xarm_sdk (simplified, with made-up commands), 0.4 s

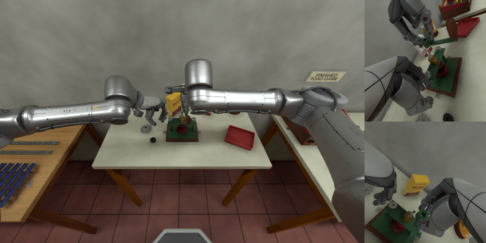R 604 -14 941, 0 0 -100, 99 11 0, 16, tips 15 31 134, 26 64 135, 7 63 135, -11 45 61. L 575 111 886, 0 -1 -100, -71 70 -1, 22, tips 16 -33 132, 25 -70 135, 7 -71 134, -11 -43 70. Base. Head 0 46. Camera 136 3 1341, 69 0 -72, 0 -100 0
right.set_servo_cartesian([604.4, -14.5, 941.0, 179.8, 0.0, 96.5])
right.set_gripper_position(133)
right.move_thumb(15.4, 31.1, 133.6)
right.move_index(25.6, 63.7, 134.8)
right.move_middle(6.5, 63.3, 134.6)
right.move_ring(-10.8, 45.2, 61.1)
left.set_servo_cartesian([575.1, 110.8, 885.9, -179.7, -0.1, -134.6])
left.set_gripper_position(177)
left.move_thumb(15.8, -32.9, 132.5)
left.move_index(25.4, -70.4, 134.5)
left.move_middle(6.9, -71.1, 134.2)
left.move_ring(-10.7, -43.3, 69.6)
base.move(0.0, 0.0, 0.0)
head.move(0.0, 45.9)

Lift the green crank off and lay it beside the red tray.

right.set_servo_cartesian([580.7, -75.2, 907.7, 179.9, -0.4, 113.3])
right.set_gripper_position(11)
right.move_thumb(16.3, 53.4, 126.8)
right.move_index(23.7, 51.8, 131.1)
right.move_middle(6.4, 53.9, 130.6)
right.move_ring(-10.8, 46.2, 60.5)
left.set_servo_cartesian([608.3, 58.1, 890.5, -179.7, 0.2, -141.1])
left.set_gripper_position(259)
left.move_thumb(14.7, -26.5, 133.8)
left.move_index(25.5, -74.4, 135.2)
left.move_middle(6.4, -74.3, 134.9)
left.move_ring(-10.6, -43.2, 71.8)
base.move(0.1, -0.1, 0.0)
